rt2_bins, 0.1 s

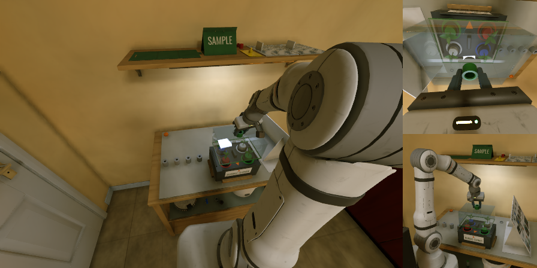R 492 -97 296, 35 6 -94, -21 98 -1, 35. Base. Camera 7 141 750, 73 -7 -68, -10 -100 0

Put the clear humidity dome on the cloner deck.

0 128 128 125 128 128 128 187 128 128 128
